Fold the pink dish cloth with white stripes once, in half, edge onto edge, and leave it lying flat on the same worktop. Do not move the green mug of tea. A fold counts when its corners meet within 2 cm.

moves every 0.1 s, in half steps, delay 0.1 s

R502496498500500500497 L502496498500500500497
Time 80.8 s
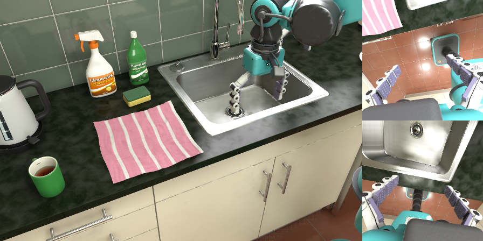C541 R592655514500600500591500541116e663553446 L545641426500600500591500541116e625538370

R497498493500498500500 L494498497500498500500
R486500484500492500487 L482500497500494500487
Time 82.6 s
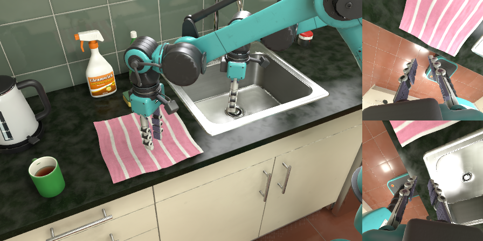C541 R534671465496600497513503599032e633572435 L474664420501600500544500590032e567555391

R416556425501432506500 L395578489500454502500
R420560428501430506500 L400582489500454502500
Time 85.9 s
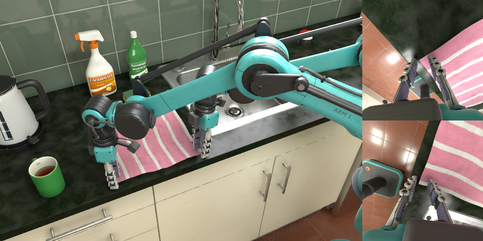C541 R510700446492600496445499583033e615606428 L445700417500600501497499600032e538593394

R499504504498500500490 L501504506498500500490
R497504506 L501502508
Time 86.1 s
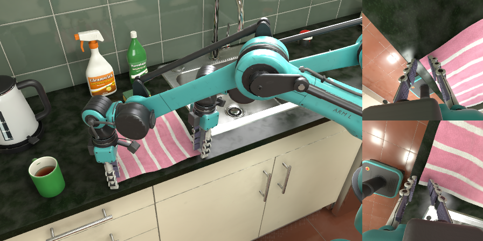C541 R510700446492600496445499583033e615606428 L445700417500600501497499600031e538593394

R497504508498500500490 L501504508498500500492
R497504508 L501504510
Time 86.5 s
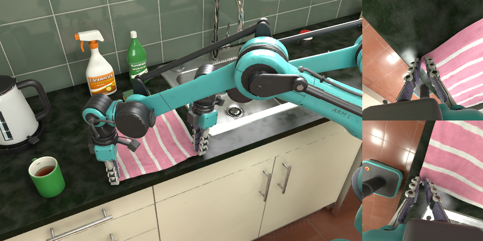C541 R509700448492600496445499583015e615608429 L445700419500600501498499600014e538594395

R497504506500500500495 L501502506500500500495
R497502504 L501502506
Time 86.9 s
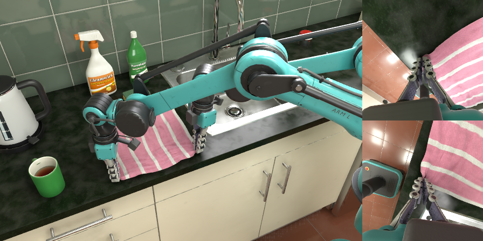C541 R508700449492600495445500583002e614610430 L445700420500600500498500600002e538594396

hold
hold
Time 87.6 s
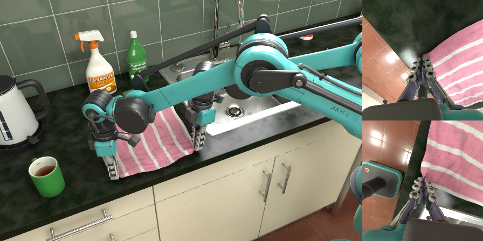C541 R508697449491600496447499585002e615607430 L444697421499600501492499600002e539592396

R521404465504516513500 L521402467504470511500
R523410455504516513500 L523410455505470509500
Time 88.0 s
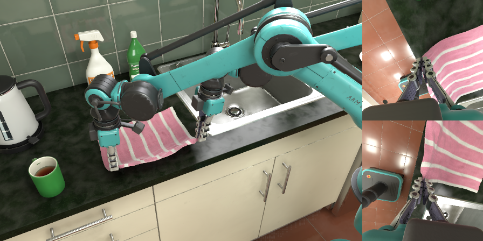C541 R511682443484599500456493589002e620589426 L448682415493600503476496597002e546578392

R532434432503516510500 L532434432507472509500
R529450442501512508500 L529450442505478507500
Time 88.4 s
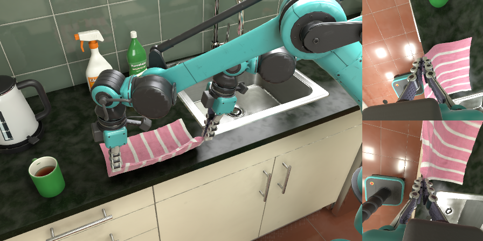C541 R515672433478598503464489593002e628575420 L452672405488599505462490592002e554566386

hold
hold
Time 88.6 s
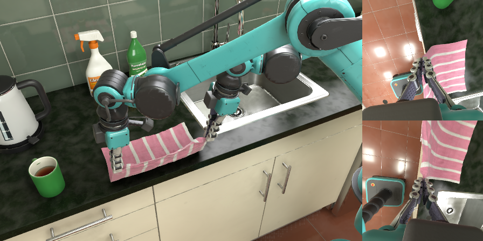C541 R516671431477597503465489593002e629572419 L453671403487599505460490591002e555564385

hold
hold
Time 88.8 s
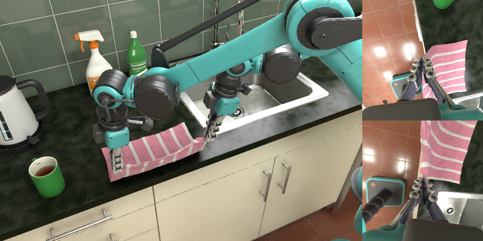C541 R516671431477597503465489593002e629572418 L453671403488599505460490591002e556564385

hold
hold
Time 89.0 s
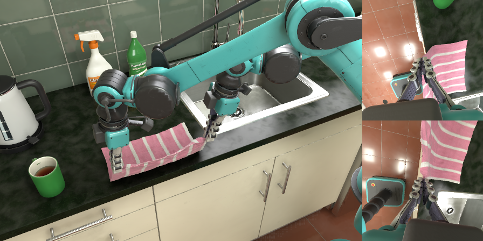C541 R516671431477597503465489593002e630572418 L453671403488599505460490591002e556564385

R504494499 L502496498
R506494499
hold
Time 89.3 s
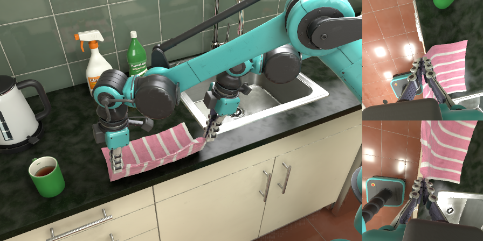C541 R516671431477597503465489593002e630572418 L453671403488599505460490591002e556564385

R504494499
hold
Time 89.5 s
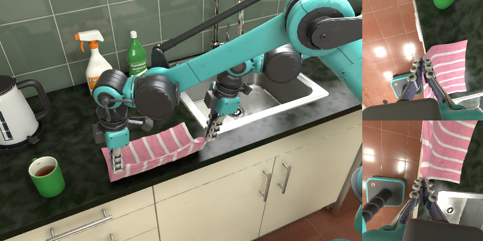C541 R516670431477597503465489593002e630572418 L453671403488599505460490591002e556564385

hold
hold
hold
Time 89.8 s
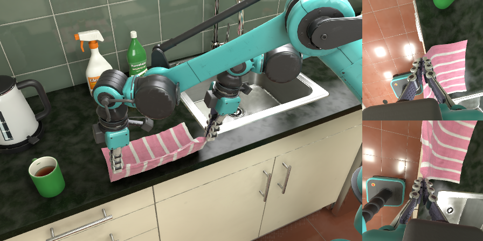C541 R516670431477597503465489593002e630572418 L453671403488599505460490591002e556564385

hold
R501496508502502502500 L499496510500496500500
R495496523501504504500 L493496523502494502500
R483498548501508506500 L481496548504486503500
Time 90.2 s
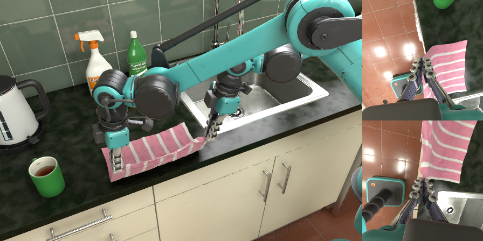C541 R516670431477597503465489593002e630572418 L453671403488599505459490591002e556564385

R473498573501512508500 L471496571505480505500
R467500588501514510500 L465498588507474507500
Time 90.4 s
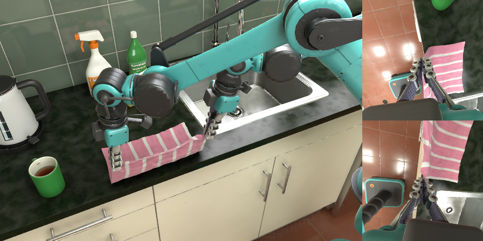C541 R515670434476597504467488594002e630572420 L451671406487599505457489590002e555565386

R466504594502514512500 L462502591507472507500
R466512592502514514500 L464514592509472509500
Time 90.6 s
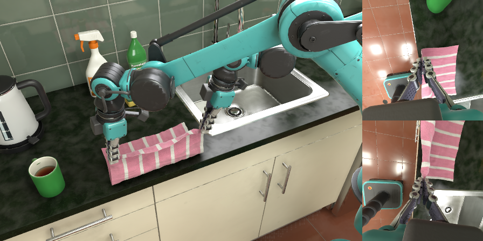C541 R512670441474596505471487595002e628574422 L448671413485599506451487586002e553567389

R469526588502516514500 L465524586511472508500
R470538582502516514500 L468540582511472508500
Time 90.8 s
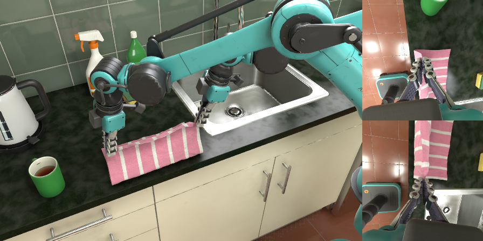C541 R509671449471595507475486596002e627577425 L445672421483598507444485582002e552570392

R470550579502516512500 L468550578511472508500
R473558573502514512500 L471558573509472507500
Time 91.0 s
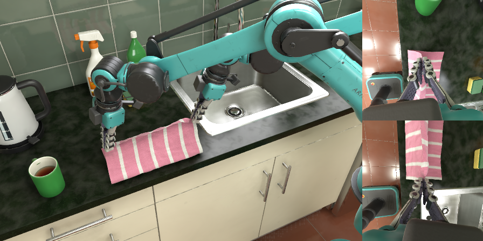C541 R506674456467594508480485597002e626580428 L442675428480598508438481576002e550574395

R475564571500514512500 L474564569509474507500
R478570566500512512500 L475568563511474508500
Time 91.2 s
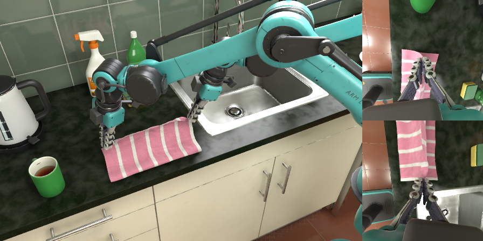C541 R504679462465593510485484597002e624585431 L439680434478597509433478571002e547578398

R479572562500512512500 L477570559511474506500
R483566550500512512500 L481564548509478505500
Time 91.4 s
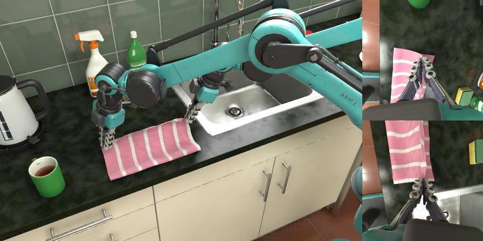C541 R502685468462592511489483598002e622590433 L437686440475596510428475565002e545583401

R486556538501510510500 L486554538507482505500
R494540525 L492538525505488505500
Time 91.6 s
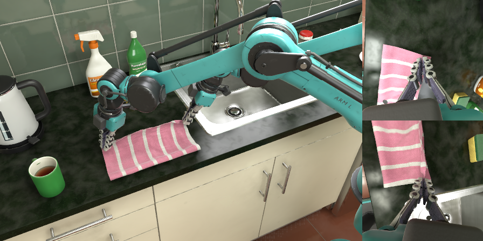C541 R500692473459590513493483598002e620595436 L435692445473596511424472559002e543589403

R498524514499504504500 L496524516504492503500
R501510506
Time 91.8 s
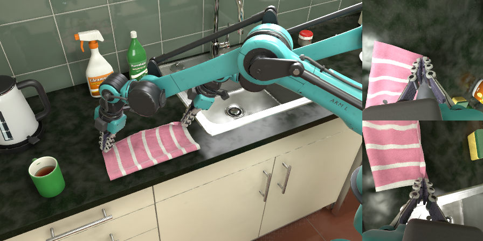C541 R498696476457589514495483598002e619599437 L434696447472595511422470555002e542592405

hold
hold
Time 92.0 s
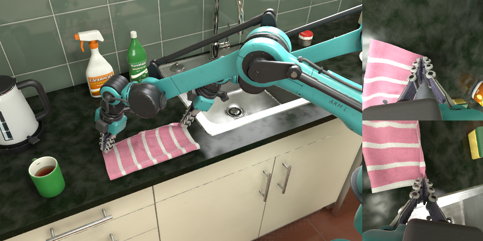C541 R498697476457589514496483598002e619600437 L434698448471595511421470554002e542594406

L502496498
R504496501
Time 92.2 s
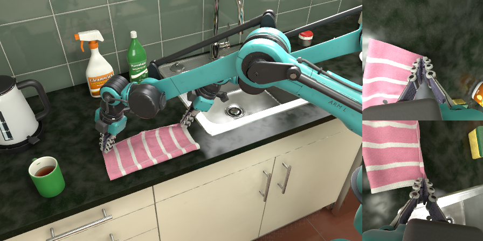C541 R498698476457589514496483599002e619600438 L434698448471595511421470554002e541594406

hold
R504496501502500500514 L502496498500500500513
L502496500
R503494505500500500520 L498494502500500500520
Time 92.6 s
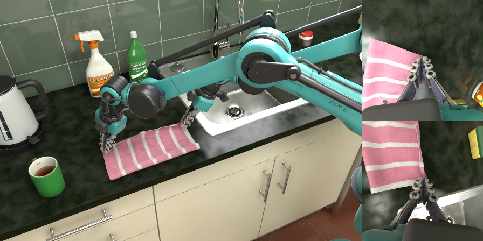C541 R498698477457589514496483598002e619600438 L434698448471595511421470554002e541594406

R503494510 L493492507
R501494518 L486490510
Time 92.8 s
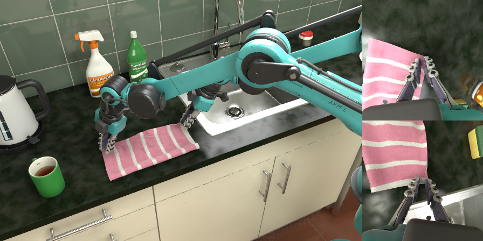C541 R498698477457589514496483598022e619600438 L433698448472595511421470554020e541594406

R500494524 L482490514
R495492532 L477492517
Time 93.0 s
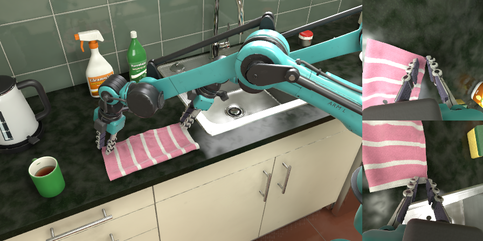C541 R498698478457589514496483598022e619601438 L432698449472595511421470554022e541596406

R484492538 L475490519
R482492538 L475492519
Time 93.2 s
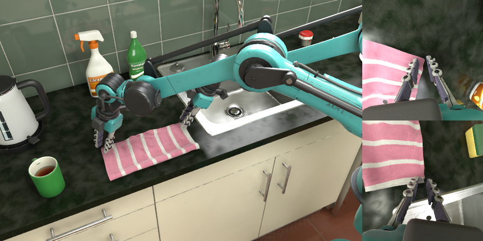C541 R498697481457589514496483598022e619602439 L430697450472595511421470554022e540598406

R489496531 L478496515
R499500520 L484500510
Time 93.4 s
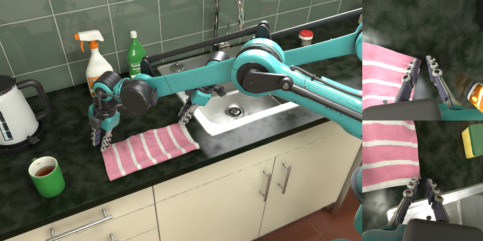C541 R496697484457589513496483599022e618606441 L428697452472595511421471554022e539601407

R504504511 L491504505
R505502505
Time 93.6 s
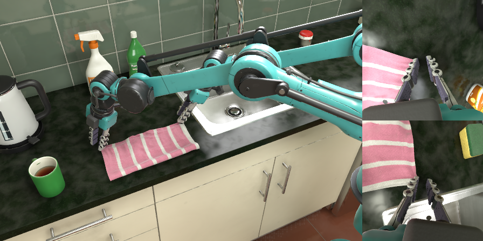C541 R495697486457589513496483599022e618608442 L426697453472595511421471554022e539605408

R504496503 L500494500
R506476501 L502474498
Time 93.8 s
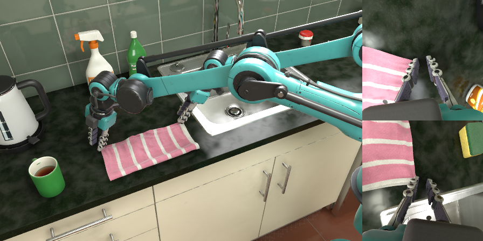C541 R496698487457589514496483598022e618608442 L425698454472595511421470554022e538606408

R508448497 L507446497
R519416493502500500523 L517416492502500502523
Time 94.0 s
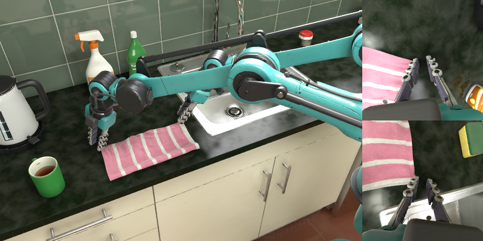C541 R496697487457589514496483598022e618608442 L425697454472595511421470554022e538606408

R534392489 L534392487
R553382482500500500540 L554382480500500500540
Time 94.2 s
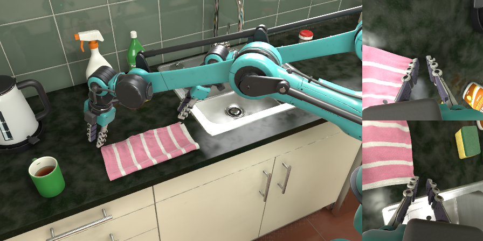C541 R496692487457589514496483598022e620603442 L426692453472595511421470554022e540601407

R572382478500500500540 L571382474500500500540
R578398475500500500540 L575396471500500500540
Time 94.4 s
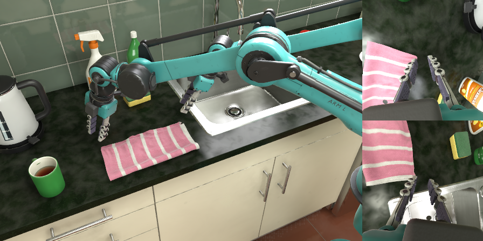C541 R500683486457589514496482598042e623593440 L429683452471595512421469554040e543591406

R574418477500500500521 L573418472500500500522
R555446482 L556444478
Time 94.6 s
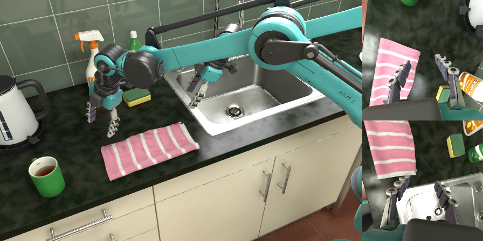C541 R506674484457589514496483598076e628582439 L435673450471595512421469554077e548580404

R532470489 L532470487
hold
